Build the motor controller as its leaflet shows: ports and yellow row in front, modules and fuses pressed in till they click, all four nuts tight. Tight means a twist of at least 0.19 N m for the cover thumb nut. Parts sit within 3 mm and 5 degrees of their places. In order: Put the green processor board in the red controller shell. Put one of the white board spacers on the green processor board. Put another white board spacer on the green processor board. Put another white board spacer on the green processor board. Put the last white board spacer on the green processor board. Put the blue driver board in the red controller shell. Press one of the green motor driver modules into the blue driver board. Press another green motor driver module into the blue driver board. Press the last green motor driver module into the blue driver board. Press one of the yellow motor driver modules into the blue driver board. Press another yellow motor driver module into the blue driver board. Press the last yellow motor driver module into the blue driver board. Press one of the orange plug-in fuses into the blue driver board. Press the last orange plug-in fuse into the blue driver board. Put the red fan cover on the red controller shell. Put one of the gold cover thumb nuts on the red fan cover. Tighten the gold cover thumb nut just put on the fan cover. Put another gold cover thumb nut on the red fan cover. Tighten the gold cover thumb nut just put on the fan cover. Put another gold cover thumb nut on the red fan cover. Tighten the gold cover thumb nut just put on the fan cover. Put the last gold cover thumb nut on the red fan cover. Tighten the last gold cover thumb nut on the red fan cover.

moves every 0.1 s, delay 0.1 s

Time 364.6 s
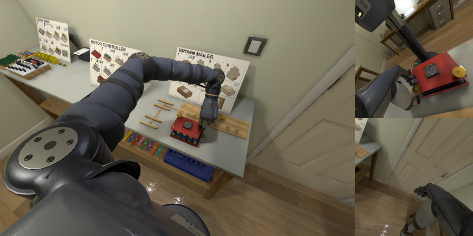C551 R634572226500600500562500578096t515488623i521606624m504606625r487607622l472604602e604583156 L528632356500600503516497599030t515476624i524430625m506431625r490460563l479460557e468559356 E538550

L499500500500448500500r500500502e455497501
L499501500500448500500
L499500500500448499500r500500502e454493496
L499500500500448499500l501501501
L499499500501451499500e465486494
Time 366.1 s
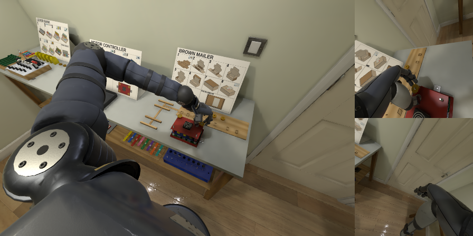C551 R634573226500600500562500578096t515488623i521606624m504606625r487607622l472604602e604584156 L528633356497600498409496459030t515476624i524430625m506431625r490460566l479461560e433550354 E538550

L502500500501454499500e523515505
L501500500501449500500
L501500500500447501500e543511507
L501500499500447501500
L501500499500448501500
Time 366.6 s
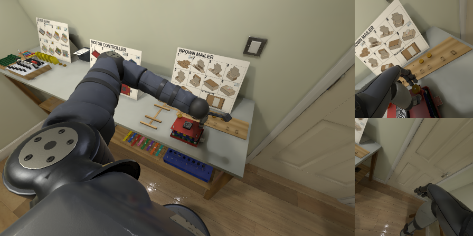C551 R634573226500600500562500578096t515488623i521606624m504606625r487607622l472604602e604583156 L528632356500600497474497403030t515476624i524430625m506431625r490460566l479461560e445558356 E538550

L500501499500451501500e542514499
L499501499500469501500
L499500499500488501500
L499500500
hold
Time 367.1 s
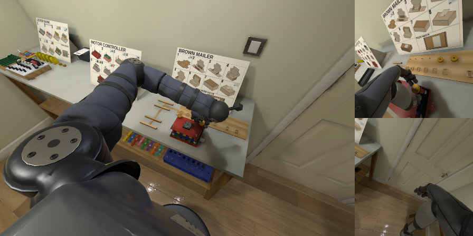C551 R634573226500600500562500578096t515488623i521606624m504606625r487607622l472604602e604584156 L528632356501600498530497405030t515476624i524430625m506431625r490460566l479461560e461563356 E538550

Lt500497500i500504500m500504500
Lt500491500i500505500m500505500
L500500500500501500500t500494500i500505500
L500500500500502500500i500505500
L500500500500503500500t500502500i500505500m501500500
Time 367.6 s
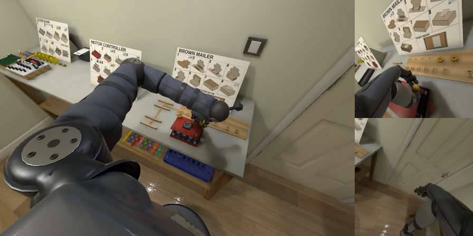C551 R634573226500600500562500578096t515488623i521606624m504606625r487607622l472604602e604584156 L528632356501600498529497404020t515470624i524435626m506434626r490460566l479461560e461563356 E538550

L500500500500504500500t501487496i499507498m500507497r500500498l500500499
L500500499500508500500t503472489i498512495m499514494r500500497l500500497
L500500499499525500500t503472489i498513495m499514494l501500497
L500500500500543500500i498514495m499514494r500500497e465487501
L499499500500552500500r500500497l501499497
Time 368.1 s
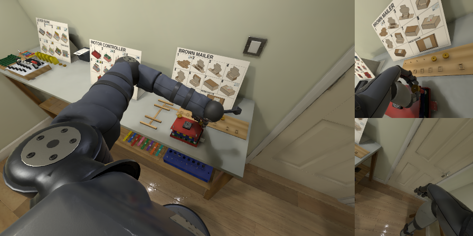C551 R634573226500600500562500578096t515488623i521606624m504606625r487607622l472604602e603584156 L528632356500600497502497400016t516467623i524438625m505435625r490460564l479461557e457562357 E538550

L499499500500553500500t502472488m500515494e456486496
L500499501500553499500t502469486i497516494m500517493r500500497
L500499501500552499500t502465483i496518493m500518492r500500497l500500498e465486493
L500499500500547499500t503464482m500519491l500500498e479481496
L500500500499541500500i497517493m500518491r500499497l500500498
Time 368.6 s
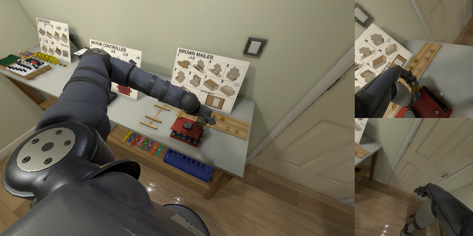C551 R634573226500600500562500578096t515488623i521606624m504606625r487607622l472604602e604584156 L528633355497600499419497441015t516467624i523438625m505436625r490460559l479460553e436555355 E538550

L500499501499536500500t502466483m500517492l500499498
L500499501499531499500e503482500
L501499501500527499500t500471487i498514495m501515494r500499499
L501499502501525500500t500470487l500499499e504497501
L501499502501525500500m501515493r500499499e501513501
